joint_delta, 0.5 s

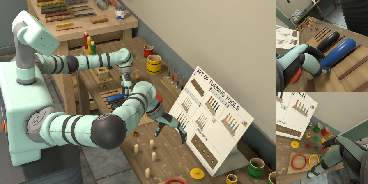R joints 133 89 -120 126 -134 92 -106, 463 -323 265, 0 0 -100, 78 -63 0, 81, tips 13 -10 103, 18 89 104, 3 90 105. L joints 51 43 -26 56 128 -113 -42, 533 284 24, -15 0 -99, 1 100 0, 22, tips 13 -20 105, 20 -56 106, 5 -55 105. Torso joints 236. Base. Camera -27 -1152 1146, 33 74 -58, 91 -41 0

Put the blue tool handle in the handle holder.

Rt500500500 L500500500500500500500482t502483495i500508497m500507497 B500500500
